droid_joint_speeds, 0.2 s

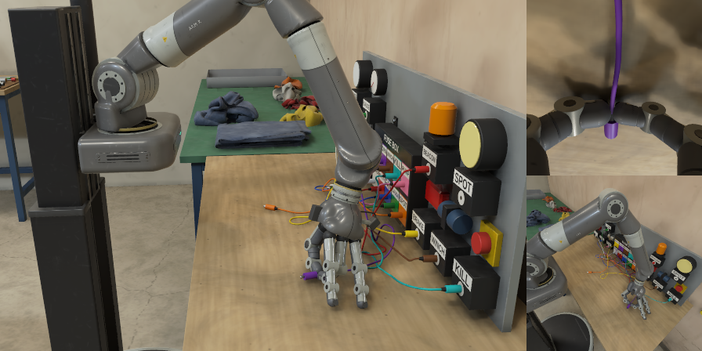R joints 20 51 -5 102 -28 48 50, 470 -263 6, -30 -14 -94, 29 -96 5, 1, tips 0 -15 156, 30 121 160, 0 9 158, -30 114 166. Torso joints 797. Base. Camera 292 -1254 573, 6 95 -32, 100 -7 -1

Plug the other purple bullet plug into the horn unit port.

[-0.06, -0.28, -0.01, 0.14, -0.03, 0.15, -0.09, 1.00, 0.000, 0.000, 0.000, 0.000, -0.019, 0.014, 0.000, -0.003, 0.008, 0.000, -0.022, 0.017, 0.000, 0.000, 0.000, 0.00]
